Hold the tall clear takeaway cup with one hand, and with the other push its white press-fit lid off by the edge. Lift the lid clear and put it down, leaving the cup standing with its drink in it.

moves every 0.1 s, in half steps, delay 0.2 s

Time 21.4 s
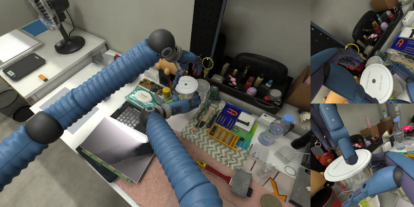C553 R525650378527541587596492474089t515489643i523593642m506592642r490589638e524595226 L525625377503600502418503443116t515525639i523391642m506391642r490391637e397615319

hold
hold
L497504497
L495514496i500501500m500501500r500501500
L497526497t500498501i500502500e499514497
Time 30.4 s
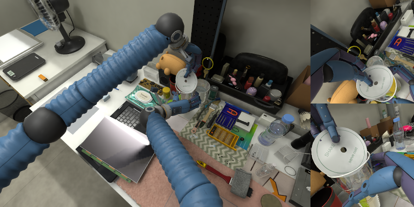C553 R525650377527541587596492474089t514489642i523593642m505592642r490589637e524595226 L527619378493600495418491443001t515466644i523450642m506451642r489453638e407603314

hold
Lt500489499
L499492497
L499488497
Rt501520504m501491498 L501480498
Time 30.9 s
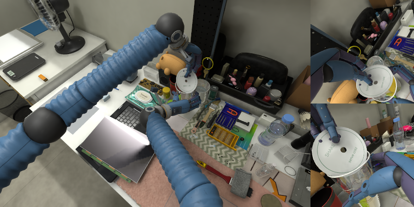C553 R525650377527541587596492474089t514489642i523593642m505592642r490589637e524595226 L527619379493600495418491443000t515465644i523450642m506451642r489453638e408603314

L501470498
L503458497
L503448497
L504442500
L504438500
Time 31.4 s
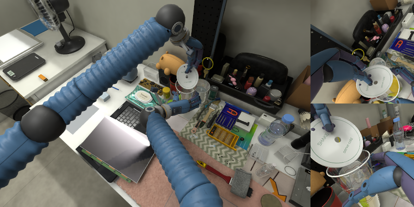C553 R525650377527541587596492474089t514489642i523593642m506593642r490589637e524595226 L528611379493600495418491443000t515465644i523450642m506451642r489453638e410597312

L503448499
L502464496
L499482497
hold
L497494497
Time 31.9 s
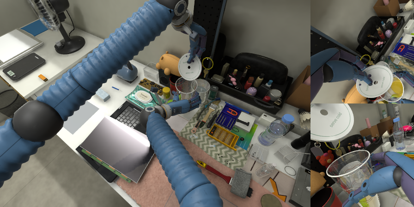C553 R525650377527541587596492474089t514489642i523593642m506593642r490589637e524595226 L529601379493600495418491443000t515465644i523450642m506451642r489453638e414588309

hold
Lt501489499r500503498
hold
hold
L495496496
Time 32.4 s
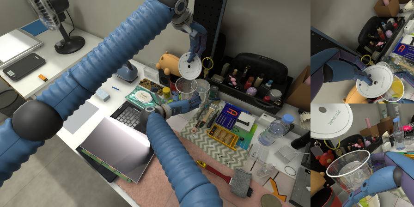C553 R525650377527541587596492474089t514489642i523593642m506593642r490589637e524595226 L529600379493600495418491443000t515465644i523450642m506451642r489453638e414588309

hold
R499496497
hold
hold
L489496495
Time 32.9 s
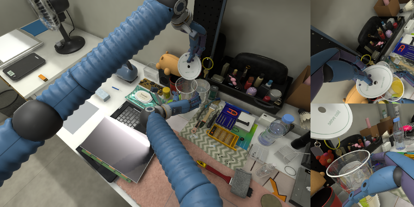C553 R525650377527541587596492474089t514489642i523593642m506593642r490589637e524595226 L528600379493600495418491443000t515465644i523450642m506451642r489453637e414588309

Rt500513505i499489500m500492499r500497500 L477494497
Rt500504503i500496500m500497500r500499500 L456494501
Rt500498500i500501500m500501500r500501500 L436492502499500502500e450520536
Rt500495499 L414492503495498507500e439522537
Rt500498497i500502500m500502500r500502500 L399486503492498508500e434522538
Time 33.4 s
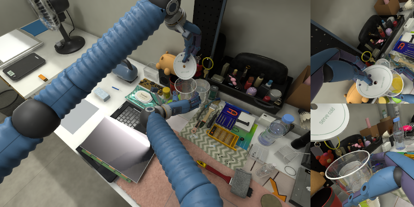C553 R525650377527541587596492474087t514490644i523593642m506592642r490589637e524595226 L520600380492600495419491443000t515465644i523450642m506451642r489453637e405593316

Rt500499497i500502500m500502500r500502500 L392488505492498510500
Rt500495497i500504500m500504500r500504500 L387492505492496510500
Rt501496500i500506500m500507500r500509500 L389496501491496511500
Rt501490499i500509500m500510500r500514500 L388504499491496511500
R499494491i500510500m500510500r500514500 L391514496491496511500
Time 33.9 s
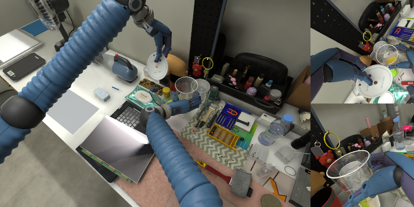C553 R525650377527541587596492474101t514483642i523600642m506599642r490596637e524595226 L491599380485598489421481441000t515465644i523450642m506451641r489453637e383600326

R497490486t500492497i500508500m500508500r500511500 L392524494491496511500e422534522
R493484475t500497499r500505500 L396536489491496511500
R489480465 L398542486491496511500
R485474453499500502500 L403550483491496511500
R485468442496502505500 L406554482491496511500e407526509
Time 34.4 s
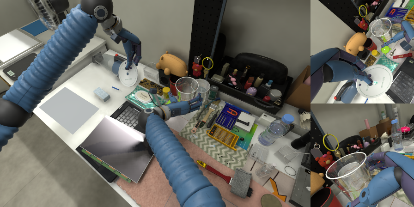C553 R523648373527541587596492474116t515473639i523611642m506611642r490611638e527593223 L463607378477596481426471440000t515465644i523450642m506451641r489453637e360610332

R484460435491502505500e520442474 L406556482491496511500e399514508
R489452433488502508500e517426470 L403554483492496510500e398506505
R497444434487502510500e522438464 L404558482490496509500e402510501
R509440437485502509500 L406558482489496511500
R516438442485502509500 L410560482491496511500
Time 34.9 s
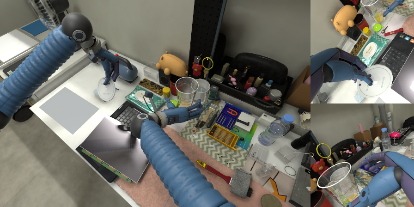C553 R521638356526548584596495473116t515473639i523611642m506611642r490611638e534578213 L437622373470592474431460440000t515465644i523450642m506451641r489453637e332615333

R520436448487504510500 L411562485492496510500
R520438452487504510500 L416568484492496508500
R515446459488502508500 L424578486495498507500
R512462470491500505500 L443588487
R508476482 L461594490
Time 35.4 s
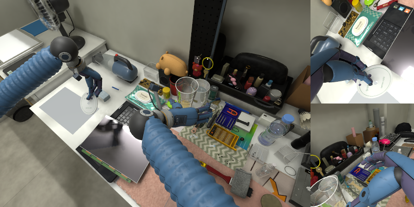C553 R525623343524560576596500471116t515473639i523611642m506611642r490611638e541567201 L414641369464587467436451441000t515465644i523450642m506451641r489453637e310623328

R504488491497500501500 L481576494
L494554498e492520492
L504542502e502512496
L505540504t500492499i499505498r501501499
R500498496 L507538505t500497500i500502500m500501500r500501500
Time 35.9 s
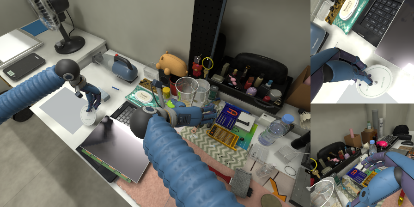C553 R526620341523562575596500471116t515473639i523611642m506611642r490611638e542565199 L409660368463587467436450441000t515465644i523450642m506451641r489453637e303629325

L509532504t500500501i500499500m500499500r499500500
L507524503500500500500t500500501r499500500
L504520502t500498500r500501499
L501512498t500498499r501501499
L500504496t500500499i500499499m500498499r501500499
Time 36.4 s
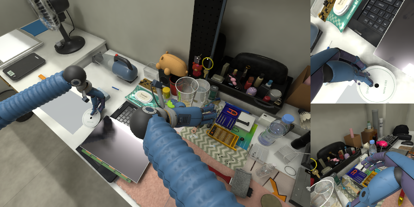C553 R526621341523562575596500471116t515473639i523611642m506611642r490611638e542565199 L410669370463586466436450441005t515468644i524447643m506449642r488451639e304632325

Lt500504500i500495499m500494499r501495499
Lt500508501i499493499m500492500r501494499
L499496497t500508500r501493498
Li500499500m500498500r500495499
Lt500501500i500502500m500501500r500498500
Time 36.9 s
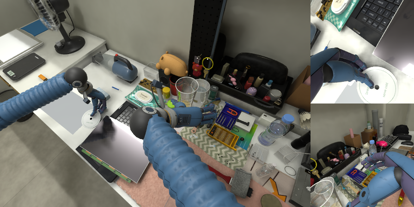C553 R526621341523562575596500471116t515473639i523611642m506611642r490611638e542565199 L410670369463587466436450441019t515475644i523440642m506441642r490443638e304633324

Lt499500500
L501494498
L503494497t500499500
hold
hold
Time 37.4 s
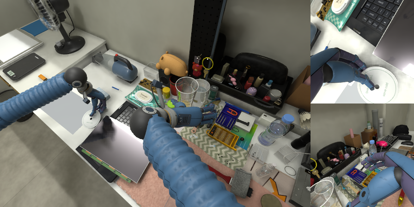C553 R526621341523562575596500471116t515473639i523611642m506611642r490611638e542565199 L410670369463587466436450441018t514475644i523442642m506442642r490441637e304633324

hold
L501494498501500498500t500503500i500497500m500497500r500498500
L501494498504500495500t500502500i500498500m500498500
L502496501508500490500t500505500i500495500m500495500r500495500
L504496502512500486500t500502500i500498500m500498500r500498500
L507496503517500481500t500505500i500496500m500496500r500496500
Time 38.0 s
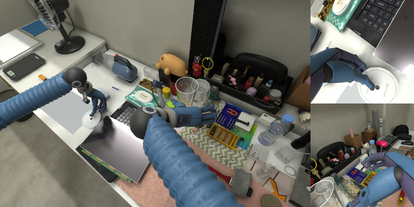C553 R526621341523562575596500471116t515473639i523611642m506611642r490611638e542565199 L411670370465588468435453440022t515477644i523440642m506440642r490439638e302633324

L508496506519500480500t500502500i500499500m500499500r500499500
L510496506517500481500t500505500i500496500m500496500r500496500
L508496506516500483500t500502500i500498500m500498500r500498500
L505488504513498484500t500505500i500495500m500495500r500495500
L504472500512500488500t500502500i500498500m500498500r500498500
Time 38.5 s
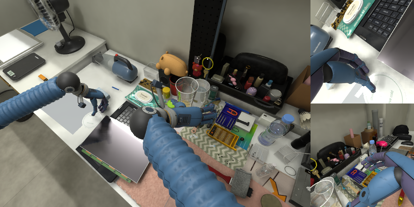C553 R526620341523562575596500471116t515473639i523611642m506611642r490611638e542565199 L414670372480596482429473435033t515483644i523434642m506434642r490434638e294634321

L500448496508500490500t500505499i500496500m500496500r500496500
L496424494508500492500t500502500i500498500m500498500r500498500e490476504
L492404492505500493500t500505499i500495500m500495500r500495500
L493394491504500495500t500502500i500499500m500499500r500499500
L491396490t500505499i500496500m500496500r500497500
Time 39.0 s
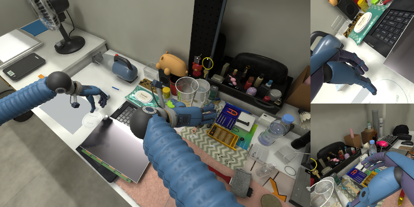C553 R526621341523562575596500471116t515473639i523611642m506611642r490611638e542565199 L414659373490599491427486433043t515487644i523429642m506429642r490429638e290630320

L491414490503500499500t500507499i500494500m500494500r500494500
L495448491501500498500t500508499i500493500m500493500r500493500
L498480495
L499494497500500500500
hold
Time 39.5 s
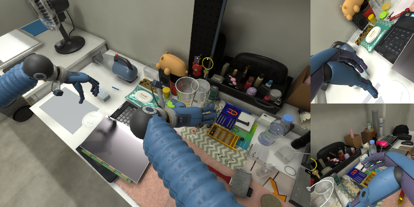C553 R526621341523562575596500471116t515473639i523611642m506611642r490611638e542565199 L413639371492599493427490432059t515495643i523421642m506421642r490420638e290625322

hold
hold
L501496498
hold
hold
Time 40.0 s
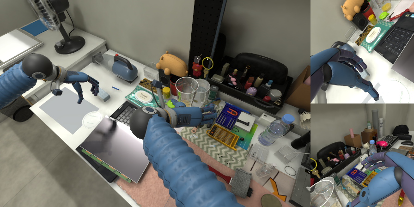C553 R526621341523562575596500471116t515473639i523611642m506611642r490611638e542565199 L412639371492599493427490432062t514497643i523420642m506420642r490420638e290625322

hold
hold
hold
hold
hold
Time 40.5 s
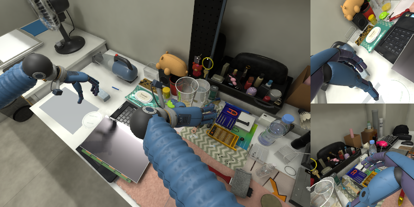C553 R526621341523562575596500471116t515473639i523611642m506611642r490611638e542565199 L413639371492599493427489432062t514497643i523420642m506420642r490420638e290625322

done
